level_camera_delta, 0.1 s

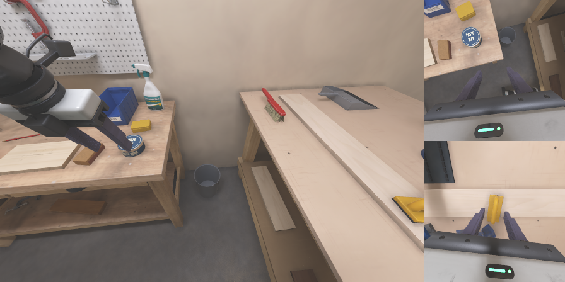R 587 243 149, 1 100 -1, 5 0 100, 56. L -259 261 254, 0 95 31, 100 0 0, 74. Base. Head 0 44. Camera 1374, 0 69 72, 100 0 0

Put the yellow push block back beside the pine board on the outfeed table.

done
